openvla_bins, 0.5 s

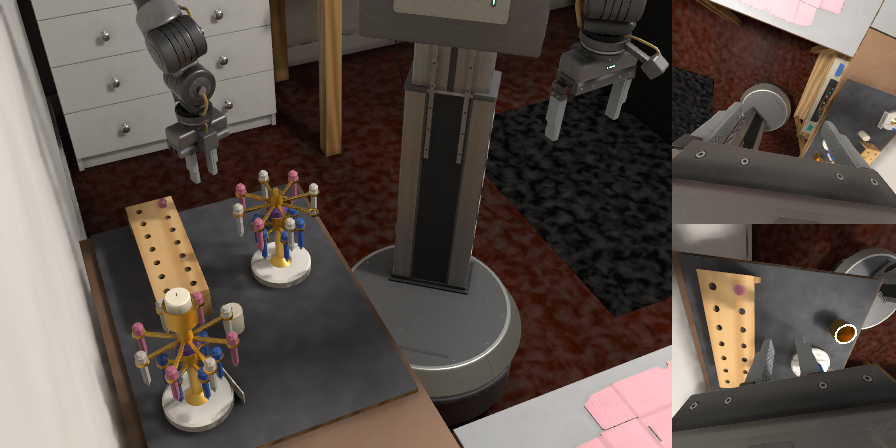R -261 -103 1507, 1 74 67, 74 -46 50, 30. L 382 -160 1179, 0 74 67, -88 32 -34, 110. Base. Camera 1116, 0 -74 -67

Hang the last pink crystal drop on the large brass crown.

61 151 159 128 128 128 69 128 128 128 128 128 128 255 128 128 128
